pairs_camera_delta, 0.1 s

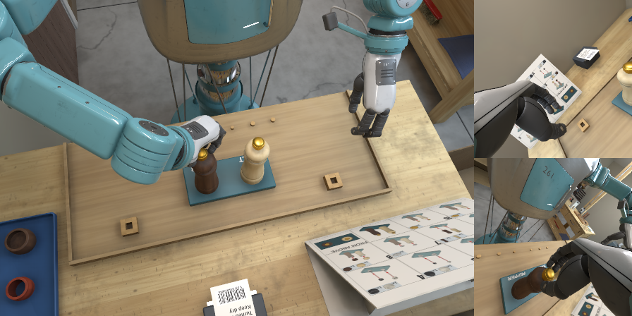R -70 -9 674, -4 41 91, 67 -67 33, 28, tips 15 25 124, 24 69 125, 6 69 125. L 228 -75 669, -4 41 91, -13 -91 40, 31, tips 15 -24 124, 24 -70 125, 7 -70 125. Base. Camera 819, 4 -41 -91

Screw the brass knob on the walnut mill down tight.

R: position x=+1 y=+0 z=+0 rotation rx=+0.5 ry=-7.4 rz=-15.3 grip=-1 thumb thumb_x=+0 thumb_y=-1 thumb_z=+0 index index_x=+0 index_y=-1 index_z=+0 middle middle_x=+0 middle_y=-1 middle_z=+0 | L: position x=+0 y=+0 z=+0 grip=+1 thumb thumb_x=+1 thumb_y=+0 thumb_z=+0 index index_x=+0 index_y=+0 index_z=+0 middle middle_x=+0 middle_y=+0 middle_z=+0 | base forward=+0 left=+0 turn_left=+0.0
